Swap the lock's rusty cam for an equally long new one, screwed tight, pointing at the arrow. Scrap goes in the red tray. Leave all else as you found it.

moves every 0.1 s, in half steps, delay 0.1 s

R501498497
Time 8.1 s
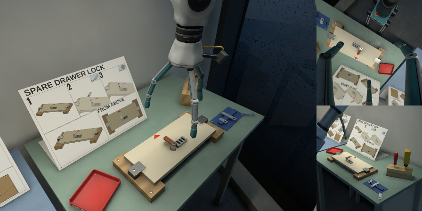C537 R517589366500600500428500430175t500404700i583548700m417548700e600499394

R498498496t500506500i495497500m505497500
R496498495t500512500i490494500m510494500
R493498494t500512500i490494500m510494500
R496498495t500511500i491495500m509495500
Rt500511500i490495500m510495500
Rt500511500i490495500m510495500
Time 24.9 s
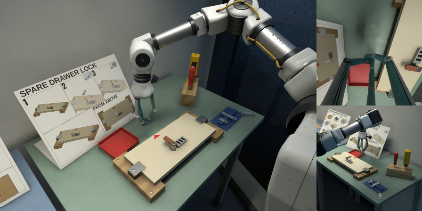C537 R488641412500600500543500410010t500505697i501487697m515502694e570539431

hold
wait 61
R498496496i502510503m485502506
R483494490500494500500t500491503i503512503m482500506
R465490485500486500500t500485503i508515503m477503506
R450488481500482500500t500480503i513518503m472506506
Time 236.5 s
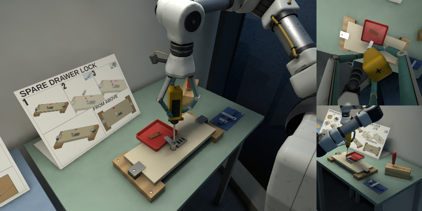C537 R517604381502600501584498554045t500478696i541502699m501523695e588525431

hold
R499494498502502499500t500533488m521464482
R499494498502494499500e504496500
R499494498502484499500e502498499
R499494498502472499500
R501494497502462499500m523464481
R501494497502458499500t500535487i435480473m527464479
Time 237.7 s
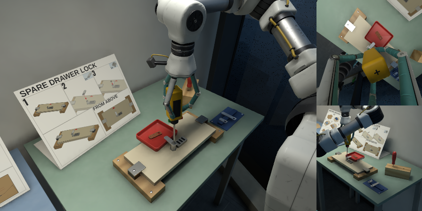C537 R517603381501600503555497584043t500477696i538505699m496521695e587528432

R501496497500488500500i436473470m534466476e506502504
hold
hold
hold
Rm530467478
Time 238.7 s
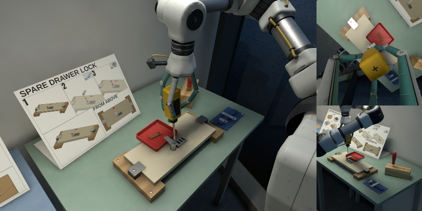C537 R517602382501600503546497589045t500477696i542500698m502522693e587528432

R521460502505506511500
R528454509506508513500m519468485
R534458522506510513500
R536468537504510509500e573502511
R539482559502512504500i434485474m521465482e577516516
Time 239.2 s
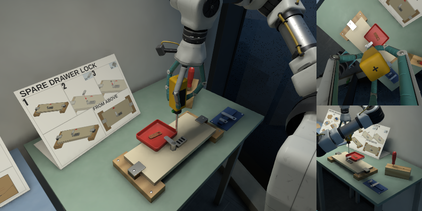C537 R521594384494600506549498587045t500477696i541501699m501522694e596525433

R543490577501514502500e582526518
R549494596500516500500e590538521
R554496607502518499500t500536486i433482472m526464480e594544519
R559498612501518497500t500538485i433479470m530463478e594546515
R557498613502518499500t500539484i432477469m532463476e590546510
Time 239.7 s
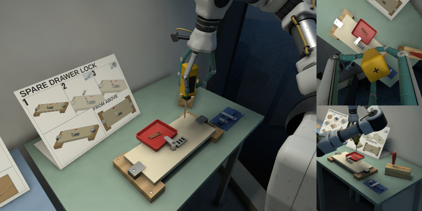C537 R531592402492599507559499581043t500477696i539505699m497521694e615531437

R557496613502518499500e586544506
R557496613502518499500i432477469e580542502
R558496615502518499500e572542499
R558496615502518499500e566536495
R559496614502520499500
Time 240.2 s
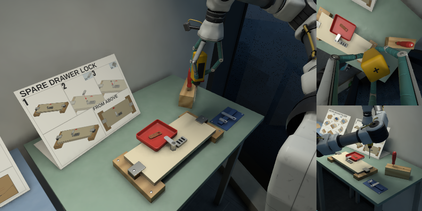C537 R543592429494600507569499572043t500477696i539504699m498521694e633540438

R559496612502520499500
R559496612502518499500i433476469m532464477
R557496613502518499500
R557496613502518499500
R555496609504518498500e524512494
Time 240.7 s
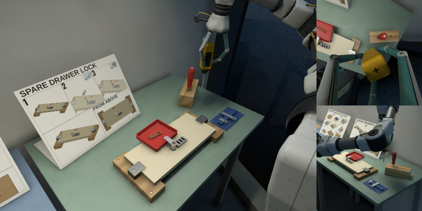C537 R556592455495600508579499561043t500477696i539504699m498522694e644547437

R552496602504516498500
R545494592504516500500
R532496576503514501500
R518498564503512501500
R499500551502510499500t500538485i433476469m532465477
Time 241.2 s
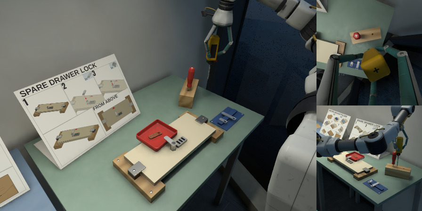C537 R567592478496600509586499550043t500477696i539504699m498522694e646549436

R481500541502510499500
R460502533502512499500
R442504528502512499500
R432506524503512501500i434476470m531466478
R432508519503510501500e441484511
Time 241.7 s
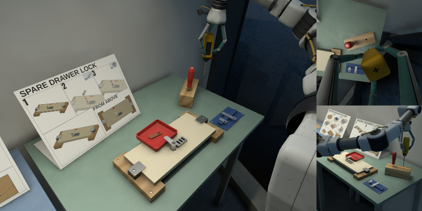C537 R562594488497600509590498543043t500477696i539503699m498522694e638547439

R447512513503508501500e454494510
R462516508e470502507
R478520501t500537486i434478471m528466480e485510507
R490522498e495510504
R498512496
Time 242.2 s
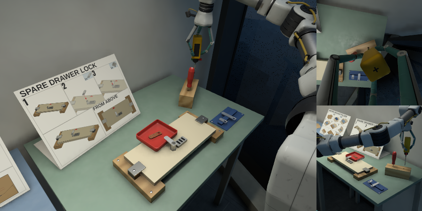C537 R551598492498599510592498538044t500477696i540503699m500522694e628546441

hold
hold
hold
R500496496500502500500t500536486i435479472m527467480
R500496496
R500500496501500502500
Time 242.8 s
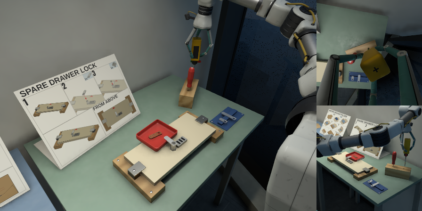C537 R551600492498599510593498538044t500477696i540503699m499522694e629546441

R499506494500500504500
R501512493499500507500
R501514493
R500514496498500505500i434478472m528466480
R500514496
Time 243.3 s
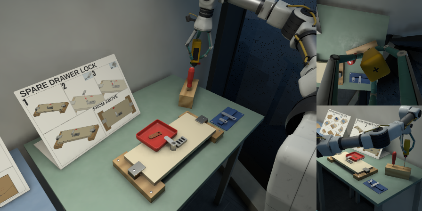C537 R551603492495599509593501537044t500477696i540503699m499522694e631548441

R500514496
R500512496
R500508496
hold
hold
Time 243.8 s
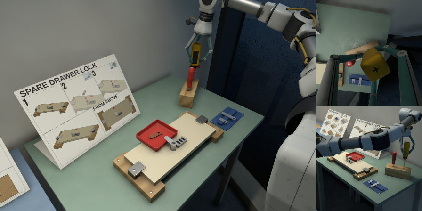C537 R551607492493599508593503537044t500477696i540503699m499522694e632550441

hold
R498510496
R498526495
R495538494
R495542494
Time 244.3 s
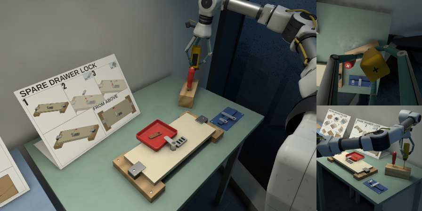C537 R550611492494599508593503537044t500477696i540503699m499522694e632551442

R495542494i433482472m526464480
R497544493
R497540493
R496538491
R494530492
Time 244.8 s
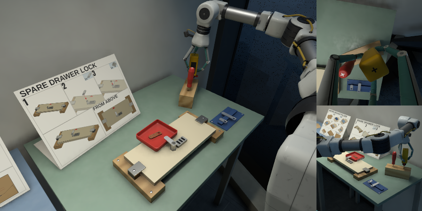C537 R550621491494599509593502537044t500477696i540503699m499522694e633555442

R496524491
R495530494
R498534496t500534487m522462483
R498536496
R499540498
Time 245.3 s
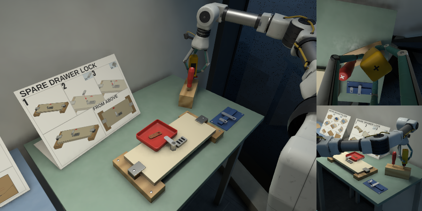C537 R549622491492599511593503537046t500480695i542501698m504525691e633556442

hold
hold
hold
R501538502
hold
